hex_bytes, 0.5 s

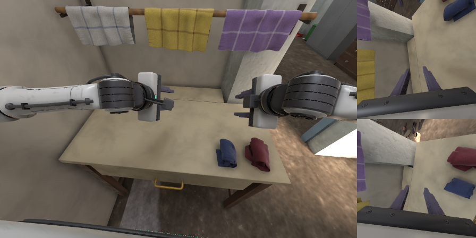R 219 331 356, 0 72 69, -6 69 -72, 51. L -32 332 394, 35 62 70, -5 76 -65, 44. Base. Head 6 49. Camera 1342, 0 75 66, 100 0 0

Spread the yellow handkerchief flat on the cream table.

68862B823C5683B7FA9AC6AF6297BEBF974D894A71800800800800800
